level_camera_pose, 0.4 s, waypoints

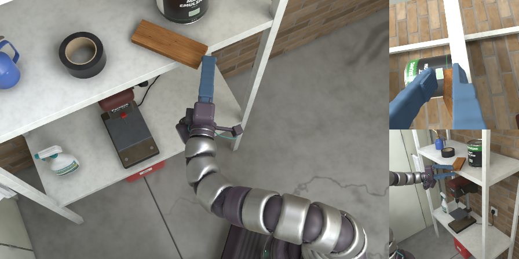R 46 1043 559, 9 -1 100, 0 100 1, 30. Camera 2319, 1 94 34, 100 -1 0
R511761390509499600500600501030

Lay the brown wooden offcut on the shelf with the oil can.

R512755389510499599500600500012
